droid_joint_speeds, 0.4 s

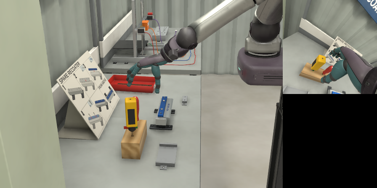R joints -87 49 -58 108 5 7 55, 517 297 272, 22 3 -97, 97 -9 22, 90, tips 15 -6 124, 21 99 126, 5 99 125, -13 100 122, -28 100 105. Torso joints 865. Base. Camera 330 1484 752, 15 -91 -39, -99 -15 -3

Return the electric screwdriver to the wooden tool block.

[-0.43, -0.05, -0.29, 0.77, -0.06, -1.10, -0.13, 0.06, 0.000, 0.000, 0.000, 0.000, 0.000, 0.000, 0.000, 0.000, 0.000, 0.000, 0.000, 0.000, 0.000, 0.000, 0.000, 0.000, 0.000, 0.000, 0.000]
